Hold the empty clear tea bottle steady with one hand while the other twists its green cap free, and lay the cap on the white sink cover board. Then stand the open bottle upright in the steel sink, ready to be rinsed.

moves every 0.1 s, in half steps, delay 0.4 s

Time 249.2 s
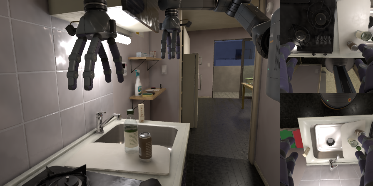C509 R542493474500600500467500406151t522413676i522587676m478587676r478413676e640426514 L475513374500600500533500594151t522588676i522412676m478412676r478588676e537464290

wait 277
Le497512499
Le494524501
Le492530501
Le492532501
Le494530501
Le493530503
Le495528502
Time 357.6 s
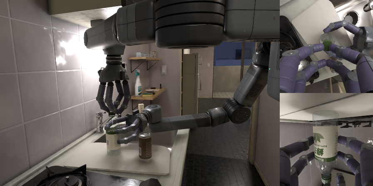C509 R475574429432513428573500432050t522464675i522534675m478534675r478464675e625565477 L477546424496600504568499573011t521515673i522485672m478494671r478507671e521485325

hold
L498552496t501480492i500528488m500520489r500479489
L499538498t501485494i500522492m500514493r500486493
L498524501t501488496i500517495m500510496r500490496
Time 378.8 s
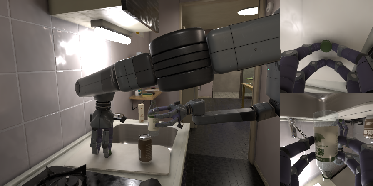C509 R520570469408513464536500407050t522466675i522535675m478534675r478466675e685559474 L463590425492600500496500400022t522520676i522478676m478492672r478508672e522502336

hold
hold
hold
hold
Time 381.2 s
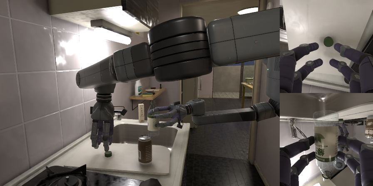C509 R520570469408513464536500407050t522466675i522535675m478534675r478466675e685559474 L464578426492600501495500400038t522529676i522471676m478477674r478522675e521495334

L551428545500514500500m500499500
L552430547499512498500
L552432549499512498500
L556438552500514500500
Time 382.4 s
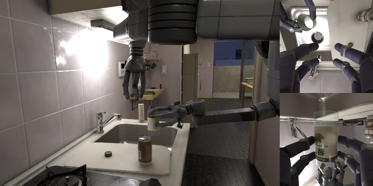C509 R520570469408513464536500407050t522466675i522535675m478534675r478466675e685559474 L501537459492600503463500407037t522529676i522472676m478472676r478528676e522480355

L510536509502502499500
L500532500
L497522499
L500510500
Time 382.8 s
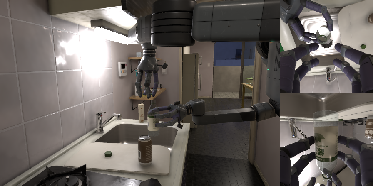C509 R520570469408513464536500407050t522466675i522535675m478534675r478466675e685559474 L514540471492600503453499412037t522529676i522472676m478472676r478528676e524481363

hold
hold
L499500498
hold
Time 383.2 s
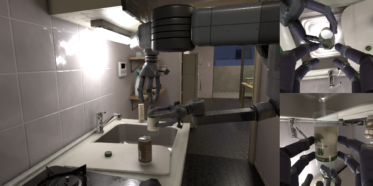C509 R520570469408513464536500407050t522465676i522534675m478534675r478465675e685559474 L514546472493600504453500412037t522529676i522472676m478472676r478528676e524484363

hold
hold
Lt500499500i500501500r500499500
Lt500490500i500509500m500509500r500491500
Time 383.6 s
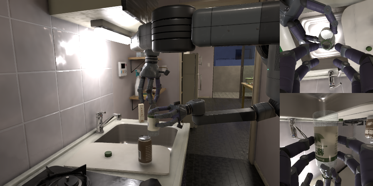C509 R520570469408513464536500407050t522465676i522534675m478534675r478465675e685559474 L514546472493600504453500412037t522529676i522472676m478472676r478528676e524484363

Lt500487500i500512500m500511500r500488500
Lt500487500i500512500m500512500r500488500
Lt500497499i500504499m500503499r500496499
Lt500496497i500509496m500505497r500494497
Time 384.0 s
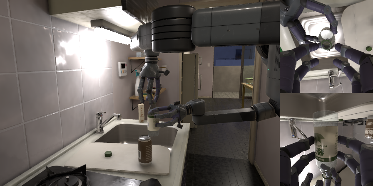C509 R520570469408513464536500407050t522465676i522534675m478534675r478465675e685559474 L514546472493600504453500412036t522528676i522472676m478472676r478527676e524484363

Lt500492495i500515493m500509495r500490495
Lt500490496i500515494m500511496r500489495
Lt500489496i500515494m500509497r500491496
hold
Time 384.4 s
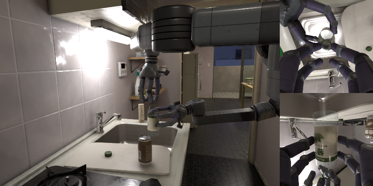C509 R520570469408513464536500407049t522465676i522534675m478534675r478465675e685559474 L514546472493600504453500412020t522519677i522479677m478483675r478516676e524484363

Lr500497499
hold
hold
hold
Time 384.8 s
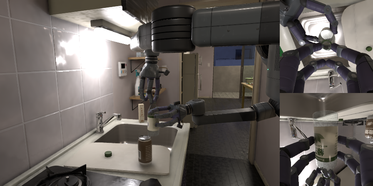C509 R520570469408513464536500407050t521465676i522534675m478534675r478465675e685559474 L514546472493600504453500412018t522518675i522481675m478491672r478507671e524484363

hold
L502498499
hold
hold
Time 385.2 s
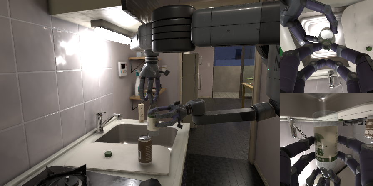C509 R520570469408513464536500407050t521465676i522534675m478534675r478465675e685559474 L514546472493600504453500412018t522518675i522481675m478491671r478508672e524484363

Rt501509498i500489498m500487497
Rt500506498i500492498m500492498r500509498 L499498498
Rt500501500i500498500m500498500r500502500
R503500501t500499500i500501500m500501500r500499500
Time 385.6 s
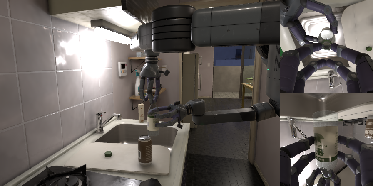C509 R520570469408513464536500407050t521465676i522534675m478534675r478465675e685559474 L514546472493600504453500412018t522518675i522481675m478491671r478508672e524484363

Rt500497500i500502500m500502500r500497500
R505500502t500496500i500503500m500503500r500497500
R513498505t500495500i500505500m500505500r500495500
R526496508t500487500i500513500m500513500r500487500
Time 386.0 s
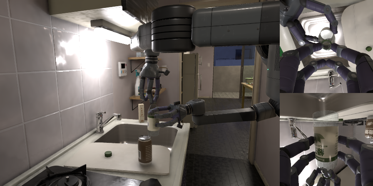C509 R520570469408513464536500407052t522464676i522535676m478536675r478464676e686559474 L514546471493600504453500412018t522518675i522481675m478491671r478508672e524484363

R544494515t500484500i500517500m500517500r500484500
R563488524r500486500e550476475 L502502499
R578482529m500508500e561468471 L502512499
R584476533e565460469 L500530500
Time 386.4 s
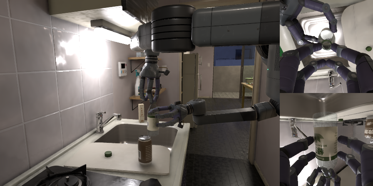C509 R522570470408513464536500407060t522459676i522539676m478539675r478460676e688558473 L514546471493600504453500412018t522518676i522481675m478491671r478508672e523484363

R587470534e562456468 L500554500
R583468533e557458466 L500572500
R572470529e546462466 L500584500
R558474522e534468472 L500586500
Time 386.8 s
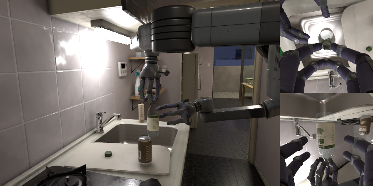C509 R537567476408513464536500407090t522445676i522554676m478555675r478445676e702551468 L514548471493600504453500412018t522518676i522481675m478491671r478508672e524485363

R540482515e522480480 L502590499
R524490509 L500586500
R511496504 L500576500
L500562500
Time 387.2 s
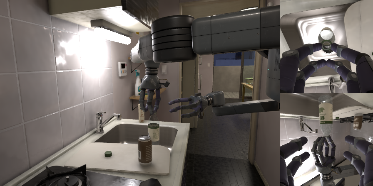C509 R555561483408513464536500407091t522445676i522555676m478555675r478445676e713542461 L514564471493600504453500412018t522518676i522481675m478491671r478508672e524492363

L502542499
L499522498
L499510498
hold
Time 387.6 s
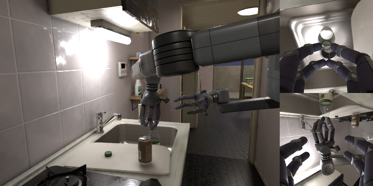C509 R559559485408513464536500407091t522445676i522555676m478555675r478445676e714540459 L514581471493600504453500412018t522518676i522481675m478491671r478508672e525499364

L500498500
hold
hold
hold
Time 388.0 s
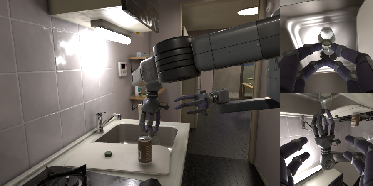C509 R559559485408513464536500407091t522445676i522555676m478555675r478445676e714540459 L514587471493600504453500412018t522518676i522481675m478491671r478508672e526502365

hold
hold
hold
L500500500
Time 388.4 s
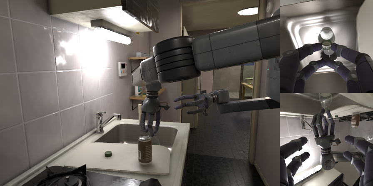C509 R559559485408513464536500407091t522445676i522555676m478555675r478445676e714540459 L514587471493600504453500412018t522518676i522481675m478491671r478508672e526502365

L500504500
L500508500
L500510500
L500508500
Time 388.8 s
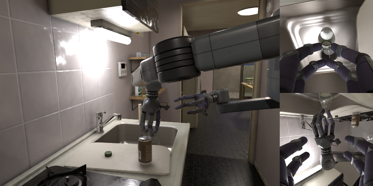C509 R559559485408513464536500407091t522445676i522555676m478555675r478445676e714540459 L514587471493600504453500412018t522518676i522481675m478491671r478508672e526501365

L500500500
hold
hold
hold
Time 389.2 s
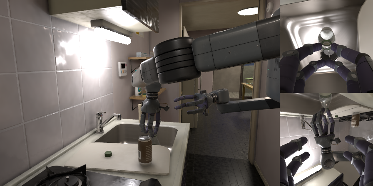C509 R559559484408513464536500407091t522445676i522555676m478555675r478445676e714540459 L514589472493600504453500412018t522518675i522481675m478491671r478508672e526502365

L501500497
hold
hold
L500500500t500494498i500509497m500502499r500498499
